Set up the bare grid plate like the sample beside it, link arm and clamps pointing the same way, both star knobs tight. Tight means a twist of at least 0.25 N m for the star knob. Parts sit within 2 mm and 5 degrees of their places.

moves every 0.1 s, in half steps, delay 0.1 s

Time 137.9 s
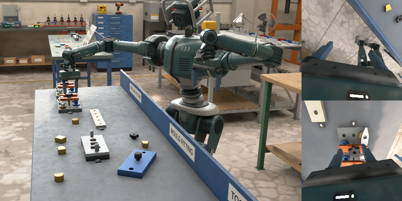C516 R389638779500600500413500451057e437574836 L560594646500600500428500570110e631560658

R569492420500448500500e490486475
R572498420500444500500
R572498417500440500500
R572500417500436500500
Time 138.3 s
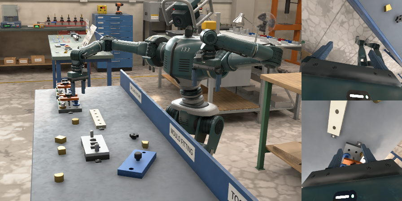C516 R403636762500600500438500422057e435572831 L560594646500600500428500570110e631561658

R572502417500432500500
R572502417500428500500
R572500417500426500500
R572500417500424500500
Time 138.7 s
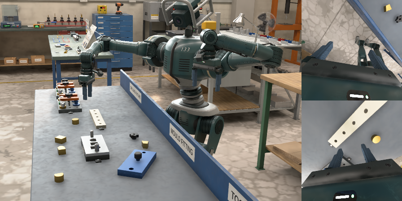C516 R419636744500600500484500401057e431571819 L560594646500600500428500570110e631561658

R572500417500424500500e490488425
R572500417500424500500
R572498417500422500500
R570500419500422500500
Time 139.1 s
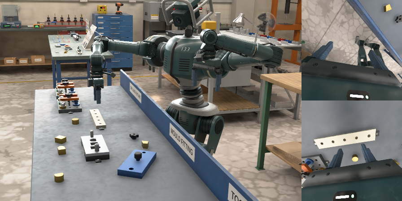C516 R436636725500600501546501411057e429569798 L560594646500600500428500570110e631561658

R570500419500422500500
R572500417498424501500
R572500417497426499500e520498412
R572500417499428498500e528498409
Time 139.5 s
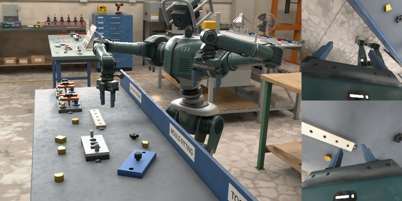C516 R449636710500600500583501444057e431570784 L560594646500600500428500570110e631561658

R570500419500430500500
R570500419500432500500
R570500419498436501500
R570502419498442501500
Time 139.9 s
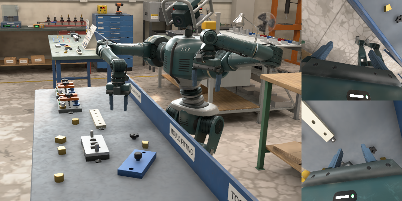C516 R464636692500600501600500491057e438570764 L560594646500600500428500570110e631561658

R572504417498446501500
R568516422500454500500
R559534431500464500500
R541548450497478499500
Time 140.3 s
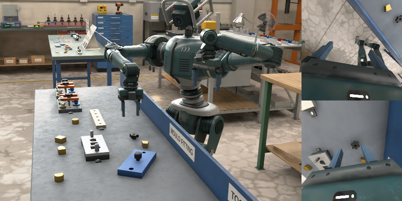C516 R479638675500600501596500528057e451573746 L560594646500600500428500570110e631561658

R520554477
R504542495
R497522499500500500500
hold
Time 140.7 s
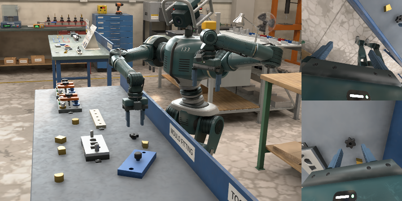C516 R483648671500600500594500535057e458579740 L560594646500600500428500570110e631561658

R500500500
hold
hold
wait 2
R497516499
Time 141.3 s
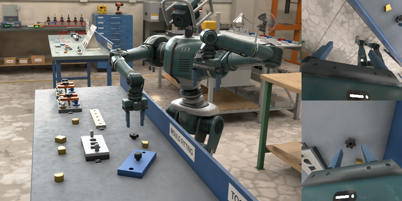C516 R483648671500600500594500535057e458579740 L560594646499600500428499570110e631561658

R494532499500502500500
R494546499
R494550499
R497544499
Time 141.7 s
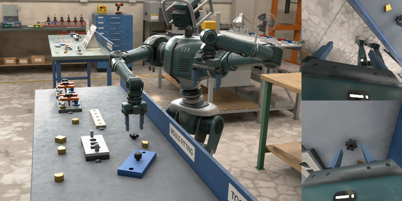C516 R482653670500600500594500534057e459582740 L560594646499600500428499570110e631561658

R498532501
R500518500
hold
hold
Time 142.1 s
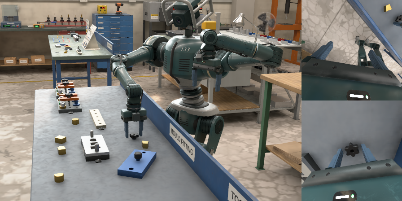C516 R482661671500600500594500534057e459586740 L560594646499600500428499570110e631561658

hold
R500498500500500500471
hold
hold
hold
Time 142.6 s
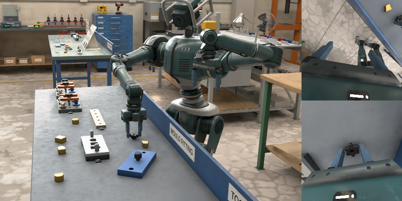C516 R482661671500600500594500534043e460586739 L560594646499600500428499570110e631561658

hold
hold
R500488500
R500464500
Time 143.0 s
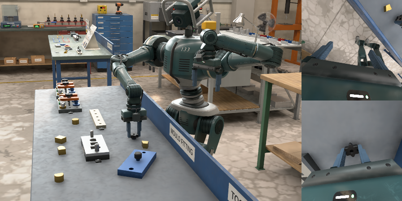C516 R482661671500600500594500534038e460586739 L560594646499600500428499570110e631561658

R500432500
R501408502
R492402513500498500500
R475410534500494500500
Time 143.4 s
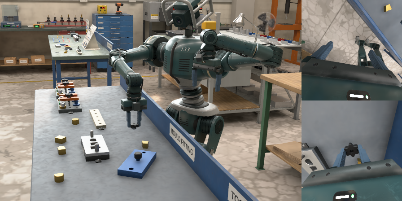C516 R481643671500600500594500535038e456577741 L560594646499600500428499570110e631561658

R456434556500488500500
R441462576502484499500
R433486586503480501500
R430496589501478502500e439488592
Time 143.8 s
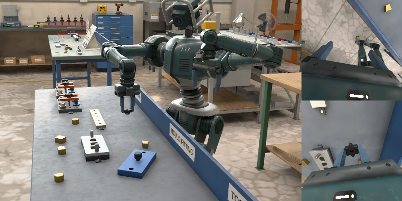C516 R472633684500600500590500543038e447571751 L560594646499600500428499570110e631561658

R431502590500478500500e445490597
R429502591502476499500
R431500590502474499500
R431500590501474502500
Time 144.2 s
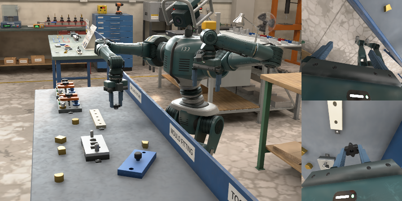C516 R457633703500600500582500558038e435570771 L560594646499600500428499570110e631561658

R431500590501474502500
R428500590501472502500
R430500589500472500500
R431500590502470499500
